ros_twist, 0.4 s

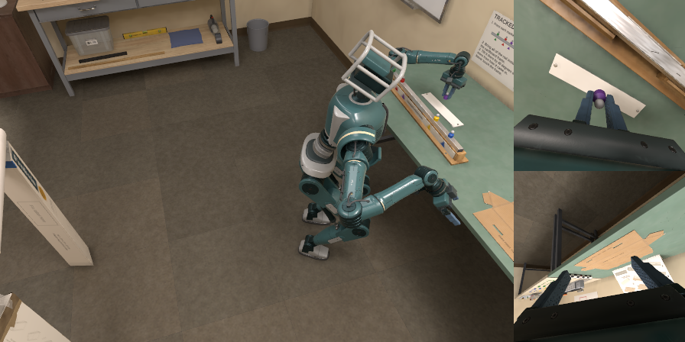R 425 -388 959, 71 -5 -70, 8 100 0, 110. L 494 413 916, 1 -1 -100, -74 68 -1, 22. Base. Camera -92 -1332 2086, -17 65 -74, 97 23 -3

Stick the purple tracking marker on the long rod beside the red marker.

right_twist: {linear: {x: 0.000, y: 0.000, z: 0.000}, angular: {x: 0.00, y: 0.00, z: 0.00}}
right_gripper: {position: 0.110}
left_twist: {linear: {x: -0.213, y: 0.104, z: 0.007}, angular: {x: 0.00, y: 0.00, z: -0.05}}
left_gripper: {position: 0.000}
cmd_vel: {linear: {x: 0.000, y: 0.000}, angular: {z: 0.000}}
